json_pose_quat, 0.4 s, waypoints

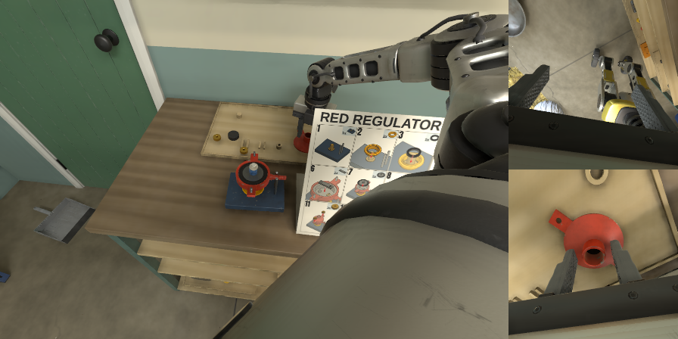R 401 -536 843, 0 0 -100, -93 -37 0, 45. L 292 278 1247, 0 0 -100, 0 -100 0, 110. Base. Head -41 51. Camera 98 -50 1342, 48 -41 -77, -65 -76 0
{"right": {"position": [0.401, -0.536, 0.843], "rotation": [0.002, 0.826, -0.563, -0.001], "gripper": 0.045}, "left": {"position": [0.292, 0.278, 1.247], "rotation": [0.000, -1.000, 0.000, 0.000], "gripper": 0.110}, "base": [0.000, 0.000, 0.000], "head": [-0.708, 0.886]}

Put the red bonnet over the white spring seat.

{"right": {"position": [0.401, -0.536, 0.841]}}
